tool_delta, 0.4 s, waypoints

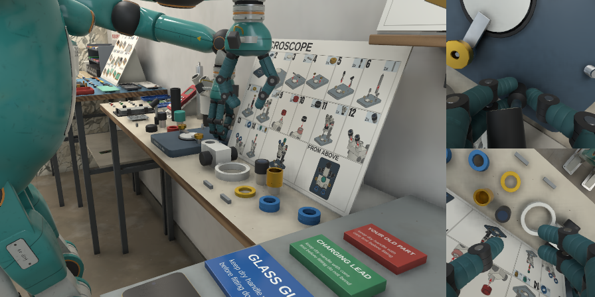R 47 131 705, 0 100 -1, -93 0 35, 34, tips 0 -26 145, 12 25 147, -12 25 147. L -3 265 949, -4 100 -5, 48 6 88, 7, tips 0 13 145, 12 -11 146, -12 -12 146. Base. Camera 305, 0 31 95, 100 0 0

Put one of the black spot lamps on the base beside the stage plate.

R500500500500500500501t500500500i500500500m500501500 L500500500500500500506t500504500i500496500m500496500
